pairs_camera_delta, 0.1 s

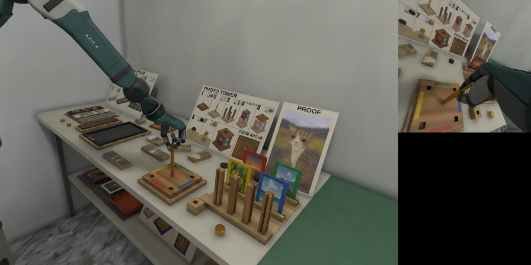R -90 48 856, -6 89 45, 97 -5 23, 1, tips 13 35 124, 18 57 125, 7 44 71. Base. Camera 535, 5 -92 -39

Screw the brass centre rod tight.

position x=+0 y=+0 z=+0 rotation rx=+0.1 ry=-0.1 rz=+0.0 grip=-1 thumb thumb_x=+3 thumb_y=-2 thumb_z=+0 index index_x=-2 index_y=+2 index_z=+0 middle middle_x=+0 middle_y=+0 middle_z=+0 | base forward=+0 left=+0 turn_left=+0.0
